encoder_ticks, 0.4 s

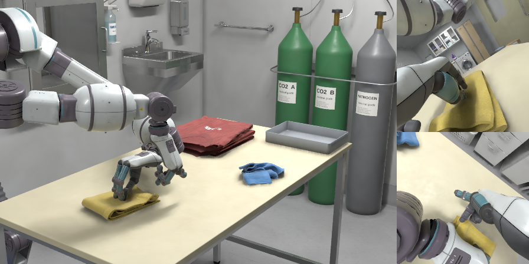R joints 101 2 -87 59 76 -84 58, 769 179 84, -56 0 -83, 83 -1 -56, 0, tips 81 107 104, 24 69 156, 8 54 93. L joints 65 41 -51 83 123 -63 -81, 694 91 39, -2 -53 -85, 3 85 -53, 4, tips 21 -46 153, 30 -70 154, 6 -71 155. Torso joints 472. Base. Camera 1885 -1125 764, -56 77 -29, 81 59 0
3202,2072,1057,2724,2907,1087,2706,0,81,107,104,24,69,156,8,54,93,2784,2512,1471,2995,3442,1332,1123,4,21,-46,153,30,-70,154,6,-71,155,472,0,0,2048

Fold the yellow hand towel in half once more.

3202,2087,1060,2740,2907,1084,2707,0,33,50,95,23,71,156,8,54,93,2784,2512,1471,2995,3442,1332,1122,6,22,-44,154,30,-70,154,6,-70,155,472,0,0,2048
